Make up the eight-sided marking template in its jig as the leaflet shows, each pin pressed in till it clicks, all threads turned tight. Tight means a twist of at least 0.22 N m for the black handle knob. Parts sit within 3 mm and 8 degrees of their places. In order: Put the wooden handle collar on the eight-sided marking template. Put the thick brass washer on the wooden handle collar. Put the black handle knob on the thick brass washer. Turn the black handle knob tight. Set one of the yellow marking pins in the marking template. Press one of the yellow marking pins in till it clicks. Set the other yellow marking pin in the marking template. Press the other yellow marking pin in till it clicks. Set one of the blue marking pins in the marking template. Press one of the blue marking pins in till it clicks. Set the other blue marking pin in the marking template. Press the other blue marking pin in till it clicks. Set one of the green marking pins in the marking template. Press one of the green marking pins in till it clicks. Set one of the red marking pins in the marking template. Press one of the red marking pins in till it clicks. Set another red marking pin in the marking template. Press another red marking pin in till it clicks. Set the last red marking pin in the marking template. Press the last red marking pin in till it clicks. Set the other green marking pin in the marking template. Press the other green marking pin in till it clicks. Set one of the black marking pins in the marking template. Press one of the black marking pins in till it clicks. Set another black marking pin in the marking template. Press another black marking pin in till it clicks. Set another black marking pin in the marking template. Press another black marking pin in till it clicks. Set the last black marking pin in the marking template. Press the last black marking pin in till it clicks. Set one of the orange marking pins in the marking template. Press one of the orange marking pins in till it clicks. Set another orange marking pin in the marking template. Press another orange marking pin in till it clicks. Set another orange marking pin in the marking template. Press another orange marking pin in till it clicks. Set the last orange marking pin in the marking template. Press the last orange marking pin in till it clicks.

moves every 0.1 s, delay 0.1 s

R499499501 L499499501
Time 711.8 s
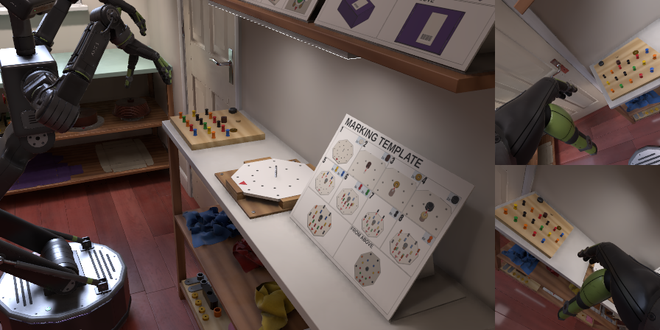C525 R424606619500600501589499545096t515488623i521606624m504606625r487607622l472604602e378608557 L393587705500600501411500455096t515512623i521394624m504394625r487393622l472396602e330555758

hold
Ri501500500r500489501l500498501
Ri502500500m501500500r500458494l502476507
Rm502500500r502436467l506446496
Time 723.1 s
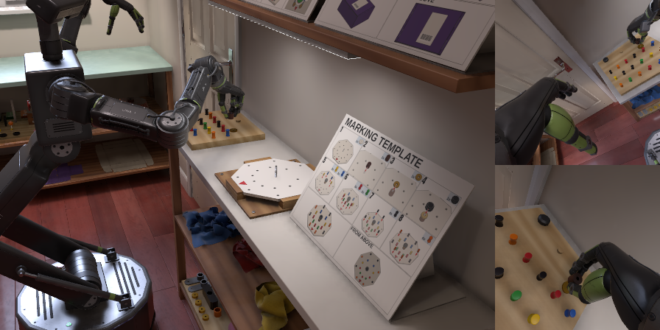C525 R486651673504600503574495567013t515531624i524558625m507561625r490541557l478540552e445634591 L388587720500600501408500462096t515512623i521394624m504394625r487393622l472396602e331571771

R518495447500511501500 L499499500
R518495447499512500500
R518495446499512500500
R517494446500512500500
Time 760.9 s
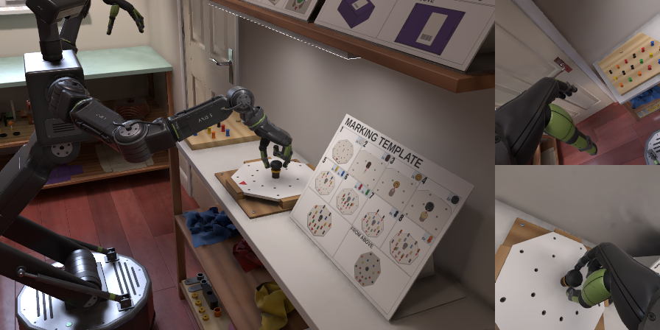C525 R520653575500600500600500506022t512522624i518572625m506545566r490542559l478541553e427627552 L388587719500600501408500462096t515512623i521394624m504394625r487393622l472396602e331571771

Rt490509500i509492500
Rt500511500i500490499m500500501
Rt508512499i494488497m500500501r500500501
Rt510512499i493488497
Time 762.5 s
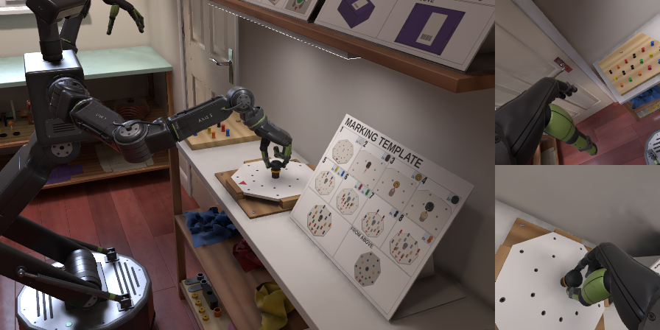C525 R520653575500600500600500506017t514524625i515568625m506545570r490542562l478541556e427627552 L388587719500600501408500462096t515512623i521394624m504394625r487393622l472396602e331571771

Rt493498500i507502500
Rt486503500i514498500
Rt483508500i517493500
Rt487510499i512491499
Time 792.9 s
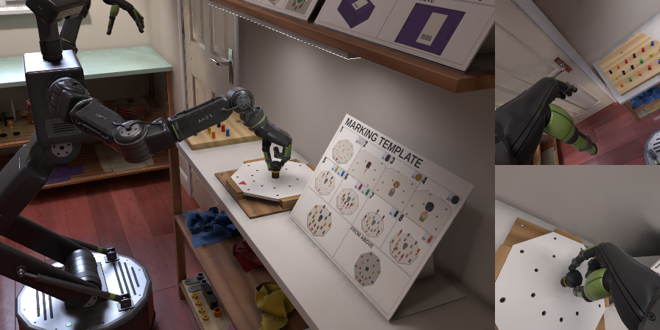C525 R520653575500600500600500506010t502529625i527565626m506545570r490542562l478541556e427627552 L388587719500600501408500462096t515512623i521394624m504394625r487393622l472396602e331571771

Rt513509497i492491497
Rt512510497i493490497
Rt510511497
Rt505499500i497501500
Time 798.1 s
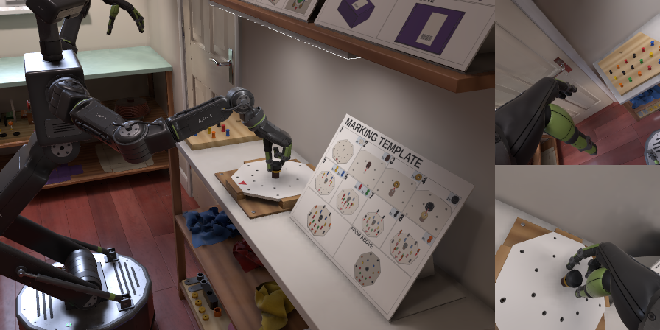C525 R520653575500600500600500506008t496531624i533563625m506545570r490542562l478541556e427627552 L388587719500600501408500462096t515512623i521394624m504394625r487393622l472396602e331571771

Rt511507500i494491498
Ri494492498
Rt511506500i494493498
Rt511506499i493493497
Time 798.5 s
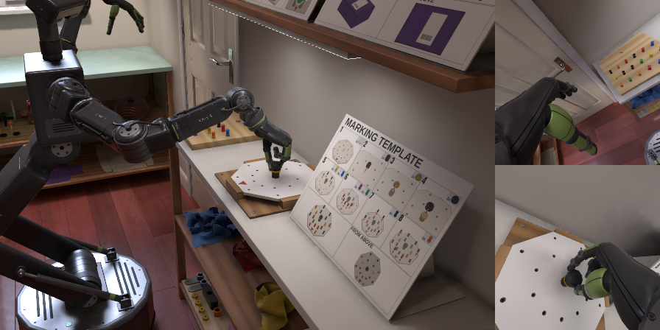C525 R520653575500600500600500506007t500532625i530562625m506545570r490542562l478541556e427627552 L388587719500600501408500462096t515512623i521394624m504394625r487393622l472396602e331571771

Rt512507498i492493497
Rt513507498i492493497
Rt513508497i492492497
Rt512510497i493491497
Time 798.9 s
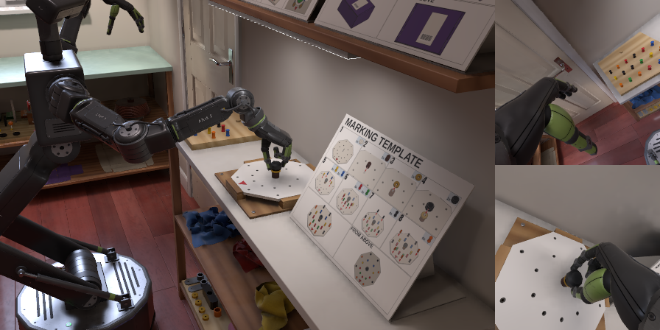C525 R520654575500600500600500506013t507527625i523566626m506545570r490542562l478541556e427627552 L388587719500600501408500462096t515512623i521394624m504394625r487393622l472396602e331571771

Rt510511497i495490497
Rt504500500i496501500
Rt502497499i498504500
Rt501496499i499505500
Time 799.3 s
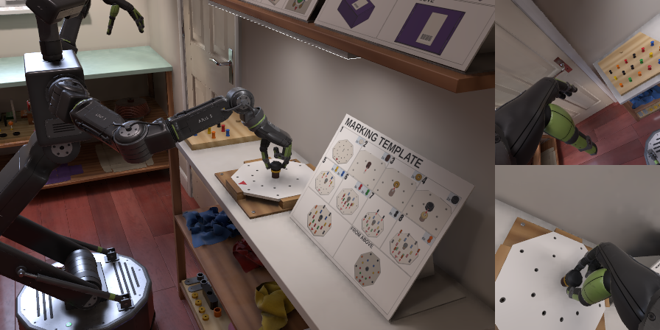C525 R520654575500600500600500506017t514524625i515569625m506545570r490542562l478541556e427627552 L388587719500600501408500462096t515512623i521394624m504394625r487393622l472396602e331571771

Rt498497500i503503500
Rt490500500i510500500
Rt484505500i515495500
Rt483508500i515492500
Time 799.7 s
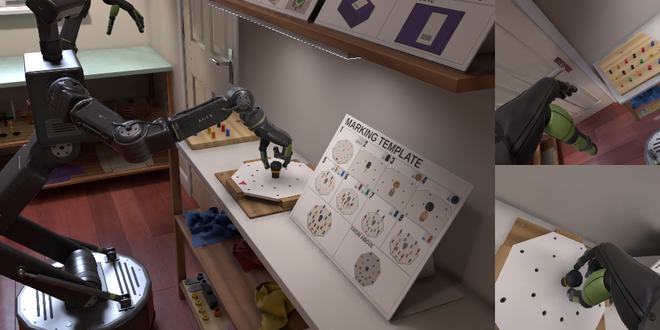C525 R520653575500600500600500506021t509522624i521572625m506545570r490542562l478541556e427627552 L388587719500600501408500462096t515512623i521394624m504394625r487393622l472396602e331571771

Rt490509500i509492500
Rt500510500i501491499
Rt508512500i495489498
Rt509512499i493488497
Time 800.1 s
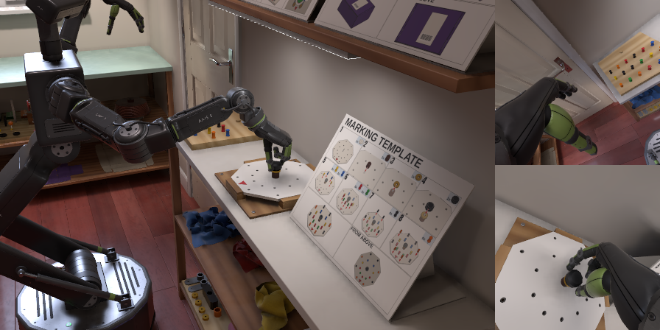C525 R520653575500600500600500506006t497532625i532562625m506545570r490542562l478541556e427627552 L388587719500600501408500462096t515512623i521394624m504394625r487393622l472396602e331571771

Rt510507500i494491498
Rt510506499i494492497
Rt511506499i493493497
Rt512506498i492493496
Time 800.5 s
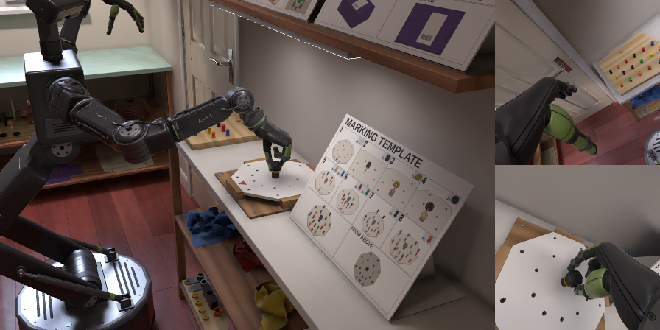C525 R520653575500600500600500506007t500531625i530563626m506545570r490542562l478541556e427627552 L388587719500600501408500462096t515512623i521394624m504394625r487393622l472396602e331571771

Rt513507498i492493497
Rt513508498i492492497
Rt513510497i493491497
Rt511511497i494490497
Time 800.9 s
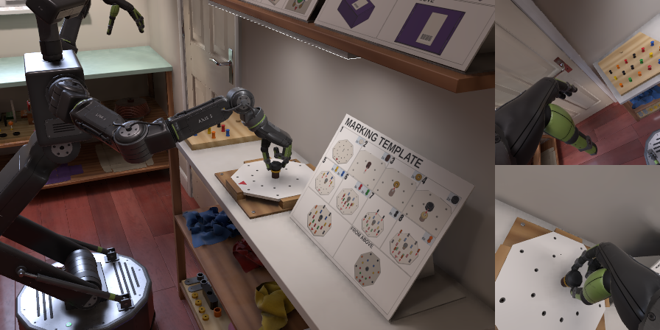C525 R520654575500600500600500506014t508526625i521567625m506545570r490542562l478541556e427627552 L388587719500600501408500462096t515512623i521394624m504394625r487393622l472396602e331571771

Rt510512497
Rt504498500i498502500
Rt502496500i499505500
Rt499496500i501504500
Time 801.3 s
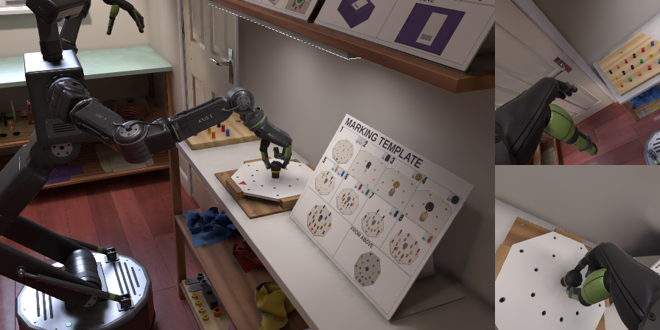C525 R520654575500600500600500506018t514524625i515570625m506545570r490542562l478541556e427627552 L388587719500600501408500462096t515512623i521394624m504394625r487393622l472396602e331571771

Rt493498500i507502500
R499499500t486502500i514497500
Rt483507500i517493500
Rt487509500i512491500
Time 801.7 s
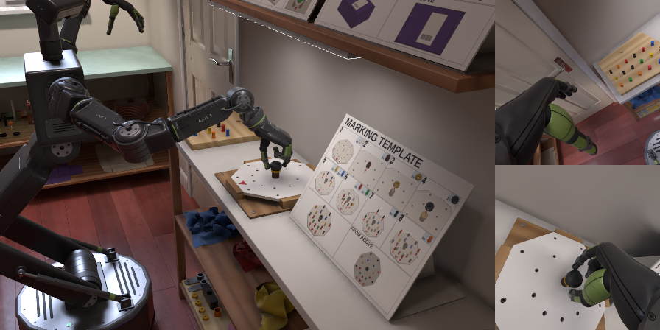C525 R520653575500600500600500506020t505522625i525571625m506545570r490542562l478541556e427627552 L388587719500600501408500462096t515512623i521394624m504394625r487393622l472396602e331571771

Rt496510499i504491499
Rt505512499i496489498
Rt509513499i493488497
Rt510507500i494492498
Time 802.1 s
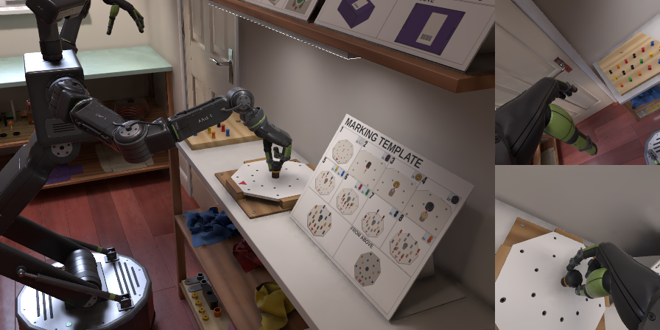C525 R520654575500600500600500506005t498533624i532561625m506545570r490542562l478541556e427627552 L388587719500600501408500462096t515512623i521394624m504394625r487393622l472396602e331571771

Rt510506500i494492498
Rt511506499i494493497
Rt511506498i493493497
Rt512507498i492493497
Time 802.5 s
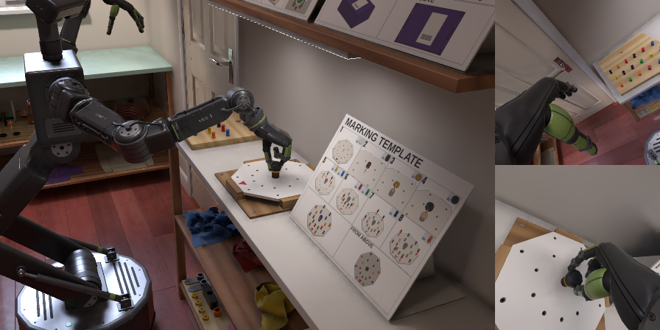C525 R520654575500600500600500506008t502531625i529563625m506545570r490542562l478541556e427627552 L388587719500600501408500462096t515512623i521394624m504394625r487393622l472396602e331571771

Rt512507498i491492497
Rt512509497i492492497
Rt511510497i493491497
Rt510512497
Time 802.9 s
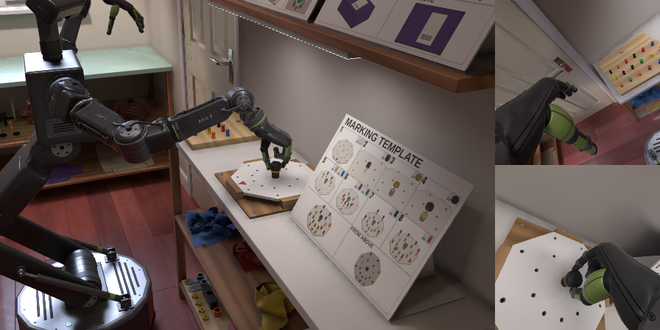C525 R520654575500600500600500506015t509526624i519567625m506545570r490542562l478541556e427627552 L388587719500600501408500462096t515512623i521394624m504394625r487393622l472396602e331571771

Rt505500500i497502500
Rt502497500i498505500
Rt501496499i500505500
Rt496497500i504503500
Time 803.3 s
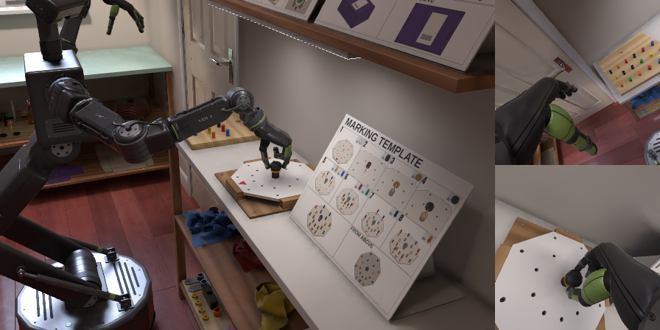C525 R520654575500600500600500506019t515523625i515571625m506545570r490542562l478541556e427627552 L388587719500600501408500462096t515512623i521394624m504394625r487393622l472396602e331571771

Rt489501500i511499500
Rt483506500i516494500
Rt484509500i515492500
Rt492509500i508491500
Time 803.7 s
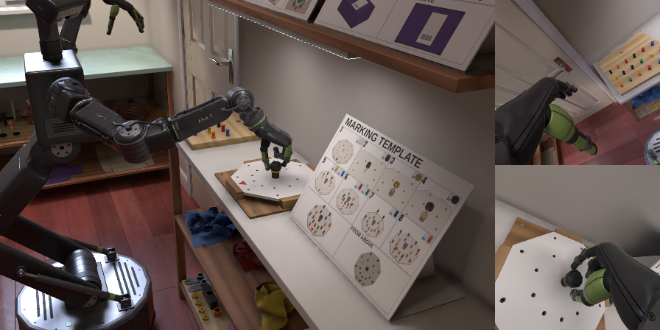C525 R520654575500600500600500506017t501524625i528569625m506545570r490542562l478541556e427627552 L388587719500600501408500462096t515512623i521394624m504394625r487393622l472396602e331571771

Rt502511500i499490499
Rt508512499i493488497
Rt511508500
Ri494492498
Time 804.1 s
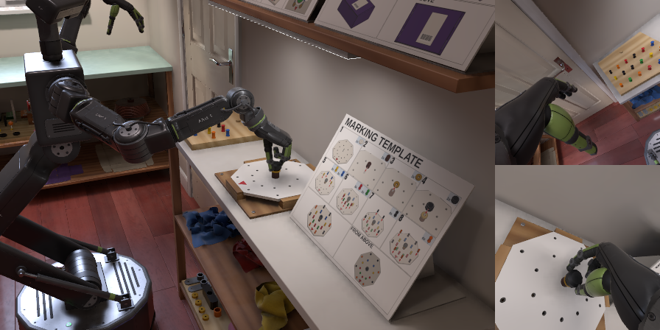C525 R520654575500600500600500506005t498533624i531562625m506545570r490542562l478541556e427627552 L388587719500600501408500462096t515512623i521394624m504394625r487393622l472396602e331571771

Rt510506500i494492498
Rt511506499i493493497
Rt512507498i492492497
Rt513507498i492492497
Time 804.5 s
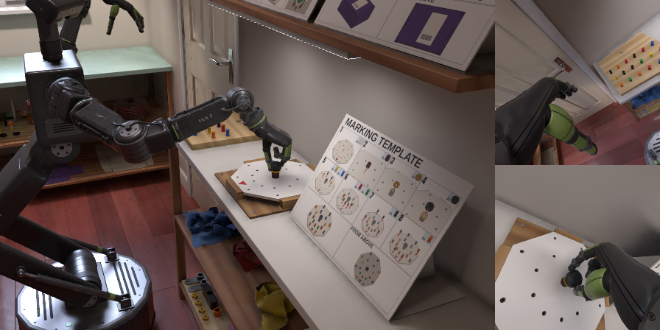C525 R520654575500600500600500506009t502530625i528564626m506545570r490542562l478541556e427627552 L388587719500600501408500462096t515512623i521394624m504394625r487393622l472396602e331571771

Rt513508498i492491497
Rt513510497i493491497
Rt511511497i494490497
Rt506500499i496501499
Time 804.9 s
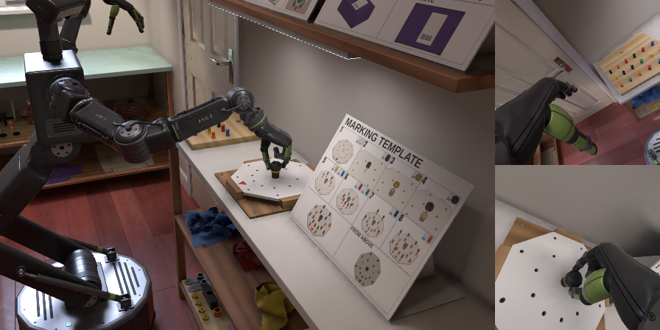C525 R520654575500600500600500506016t511526625i518568626m506545570r490542562l478541556e427627552 L388587719500600501408500462096t515512623i521394624m504394625r487393622l472396602e331571771

Rt503498500i498503500
Rt501496500i499505500
Rt499497500i502503500
Rt491499500i508501500
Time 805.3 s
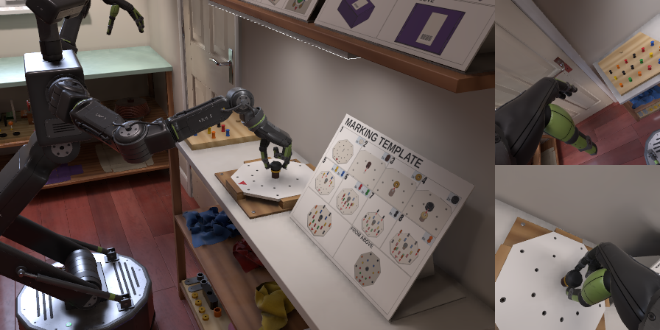C525 R520654575500600500600500506021t515522625i515572626m506545570r490542562l478541556e427627552 L388587719500600501408500462096t515512623i521394624m504394625r487393622l472396602e331571771

Rt485504500i515496500
Rt483508500i516492500
Rt489509500i511491500
Rt498510499i502491499
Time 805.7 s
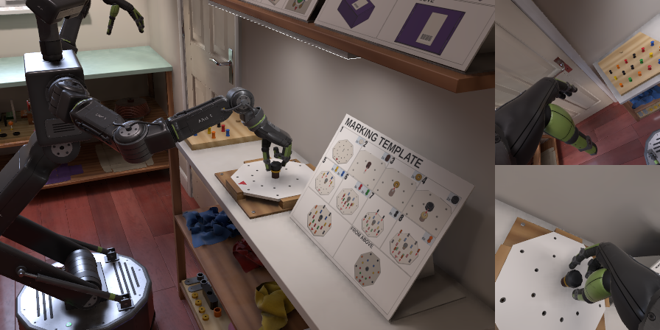C525 R520654575500600500600500506015t498526625i531567626m506545570r490542562l478541556e427627552 L388587719500600501408500462096t515512623i521394624m504394625r487393622l472396602e331571771

Rt506512499i495489498
Rt509512499i493488497
Rt510507500i494492498
Rt510506500
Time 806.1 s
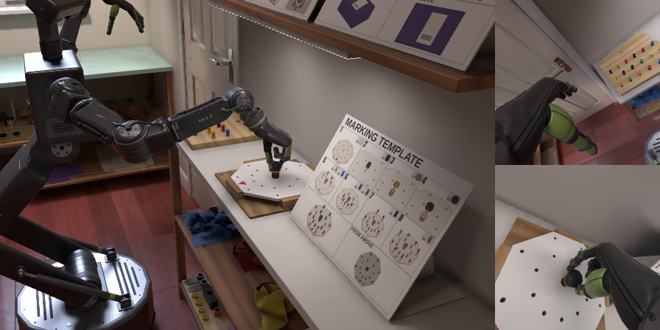C525 R520654575500600500600500506005t498533624i531561625m506545570r490542562l478541556e427627552 L388587719500600501408500462096t515512623i521394624m504394625r487393622l472396602e331571771

Rt511506499i493493497
Rt512506499i493493497
Rt513507498i492493497
Rt513508498i492492497
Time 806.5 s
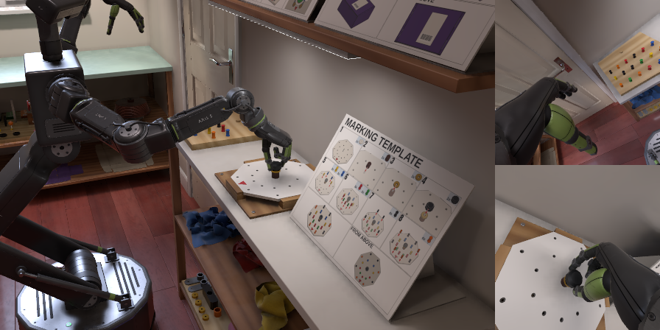C525 R520654575500600500600500506010t503529625i526564626m506545570r490542562l478541556e427627552 L388587719500600501408500462096t515512623i521394624m504394625r487393622l472396602e331571771

Rt513509497i493492497
Rt512511497i494490497
Ri496490497
Rt504499500i496502500
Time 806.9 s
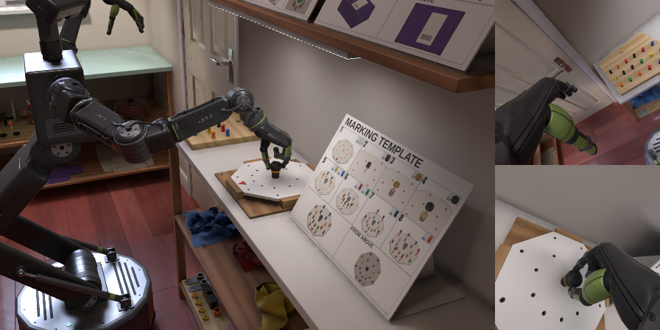C525 R520654575500600500600500506016t512525625i517567626m506545570r490542562l478541556e427627552 L388587719500600501408500462096t515512623i521394624m504394625r487393622l472396602e331571771

Rt502496500i498505500
Ri500505500
Rt495498500i506503500
Rt487502500i512499500
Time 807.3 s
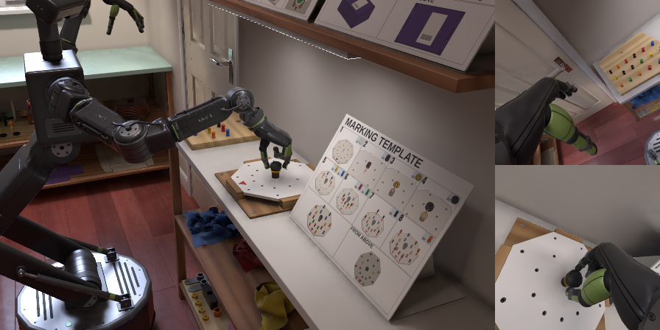C525 R520653575500600500600500506022t515522625i515572625m506545570r490542562l478541556e427627552 L388587720500600501408500462096t515512623i521394624m504394625r487393622l472396602e331571771

R499499500t482507500i516494500
Rt485509499i514492499
Rt494510499i506491499
Rt504511499i498489498
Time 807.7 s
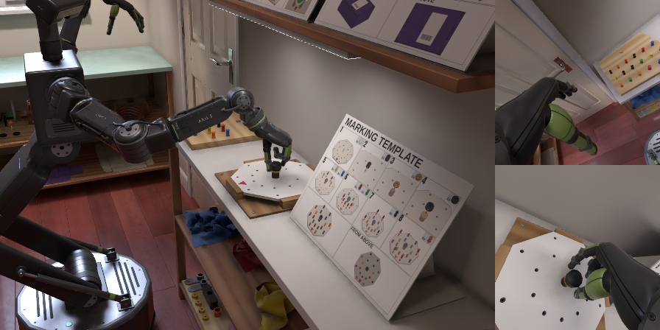C525 R520654575500600500600500506012t496528625i533566625m506545570r490542562l478541556e427627552 L388587719500600501408500462096t515512623i521394624m504394625r487393622l472396602e331571771

Rt509512499i493488498
Rt511507500
hold
Rt511505500i494492498
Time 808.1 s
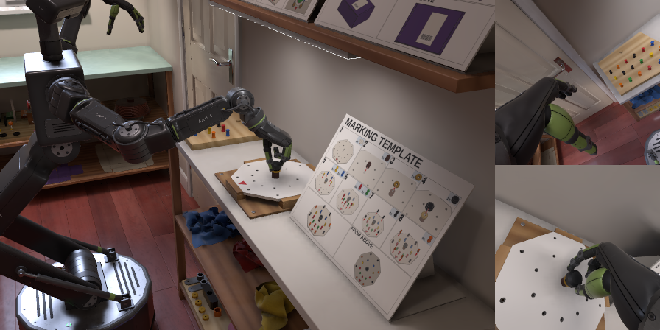C525 R520654575500600500600500506006t499533624i531562626m506545570r490542562l478541556e427627552 L388587719500600501408500462096t515512623i521394624m504394625r487393622l472396602e331571771

Rt511506499i493492497
Rt512506498i492492497
Rt512507498i491492497
Rt513509497i492491496
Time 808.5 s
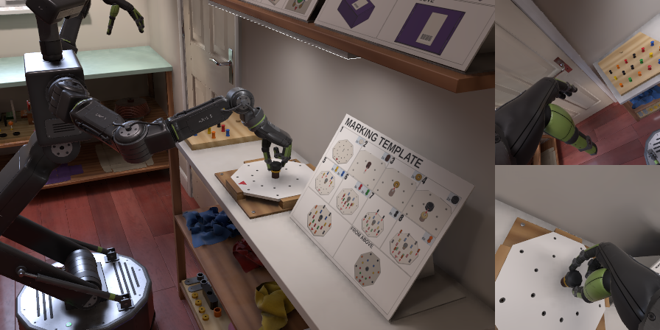C525 R520654575500600500600500506012t504528625i526566626m506545570r490542562l478541556e427627552 L388587719500600501408500462096t515512623i521394624m504394625r487393622l472396602e331571771

Rt512510497i493490496
Rt510511497i495489497
Rt505500500i496501500
Rt502497500i498503500
